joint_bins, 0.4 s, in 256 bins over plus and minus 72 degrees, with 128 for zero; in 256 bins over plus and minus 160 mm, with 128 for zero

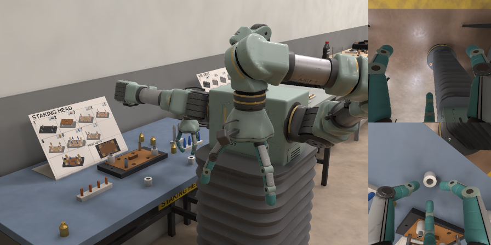R joints 108 82 85 136 69 95 -71, -167 -435 69, 1 -1 -100, 100 5 1, 45, tips 0 -31 146, 26 15 146, -27 15 146. L joints 128 38 -104 88 -105 125 -54, 486 229 365, 0 0 -100, 51 -86 0, 142, tips 0 82 147, 71 -41 147, -71 -41 147. Torso joints 391. Base. Camera 1087 565 698, -74 -61 -30, -63 78 -2

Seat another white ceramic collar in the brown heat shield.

129 129 130 128 131 126 128 81 128 128 128 128 128 128 128 128 128 128 128 128 128 128 128 128 255 128 128 128 128 128 128 128 128 128 128 128 128 128
